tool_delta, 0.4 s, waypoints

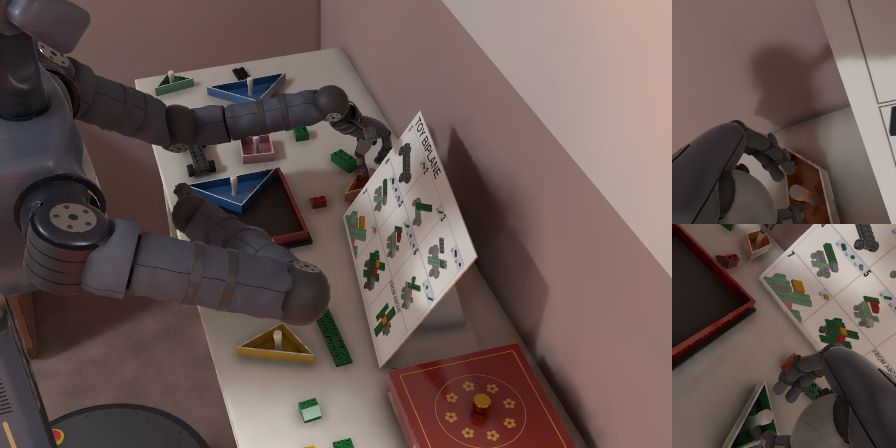R -148 1228 1236, -1 100 0, 88 0 48, 36, tips 15 21 125, 24 72 125, 6 72 125, -10 40 66, -22 39 60. L 92 1238 1581, 0 100 0, -78 1 -63, 28, tips 15 -25 124, 24 -68 125, 6 -69 125, -10 -41 66, -22 -39 60. Camera 1304, 1 67 75, 100 -1 0

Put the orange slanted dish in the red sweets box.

R500500500500500500501t500500499i500500500m500500500r500500500l500500500 L500500521500500500489t500495500i500508500m500507500r500500499l500500500
